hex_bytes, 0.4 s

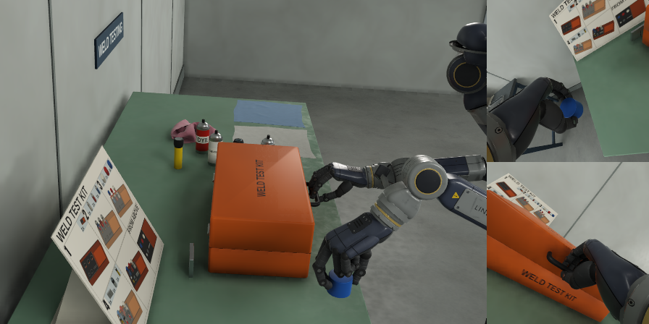R 244 724 1464, -68 73 0, -73 -68 0, 4, tips 15 37 124, 21 57 125, 4 57 126, -12 59 121, -28 54 110. L 219 625 939, 0 100 0, 98 0 18, 37, tips 15 -21 124, 24 -72 125, 6 -72 126, -10 -43 56, -22 -42 51. Base. Camera 837, 3 40 92, 100 -7 0

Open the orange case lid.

7FE8597C38188077FCFFF7F880180C80080080080080080080080080080D7F27F3800800800800800800C5F800800800800800800800800800800800800800800800800800800
